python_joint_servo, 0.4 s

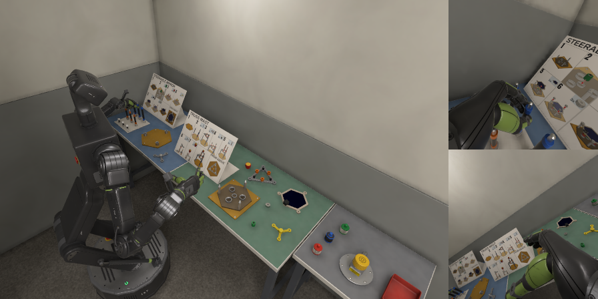R joints -15 39 73 122 -66 91 -132, 275 -380 377, 23 92 -31, 97 -25 0, 96, tips 15 -12 123, 21 106 124, 4 106 125, -13 107 122, -28 104 102. L joints 167 134 -146 86 25 -44 85, 424 695 121, 75 -3 -66, -5 -100 -1, 10, tips 15 -32 125, 24 -59 125, 6 -56 126, -10 -40 66, -21 -39 60. Torso joints 440. Base. Camera -64 -1099 1141, 46 63 -63, 82 -57 4
right.servo_j([-0.254, 0.681, 1.267, 2.131, -1.158, 1.581, -2.312])
right.gripper.move(0.096)
right.move_thumb(0.015, -0.012, 0.123)
right.move_index(0.021, 0.106, 0.124)
right.move_middle(0.004, 0.106, 0.125)
right.move_ring(-0.013, 0.107, 0.122)
right.move_little(-0.028, 0.104, 0.102)
left.servo_j([2.916, 2.339, -2.548, 1.501, 0.441, -0.761, 1.488])
left.gripper.move(0.010)
left.move_thumb(0.015, -0.032, 0.125)
left.move_index(0.024, -0.059, 0.125)
left.move_middle(0.006, -0.056, 0.126)
left.move_ring(-0.010, -0.040, 0.066)
left.move_little(-0.021, -0.039, 0.060)
torso.move(0.440)
base.move(0.000, 0.000, 0.000)

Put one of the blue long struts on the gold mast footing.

right.servo_j([-0.254, 0.680, 1.267, 2.131, -1.158, 1.581, -2.313])
left.servo_j([2.870, 2.280, -2.547, 1.533, 0.465, -0.785, 1.551])
left.gripper.move(0.000)
left.move_thumb(0.016, -0.042, 0.122)
left.move_index(0.023, -0.056, 0.124)
left.move_middle(0.006, -0.051, 0.124)
left.move_ring(-0.010, -0.040, 0.061)
left.move_little(-0.020, -0.040, 0.055)
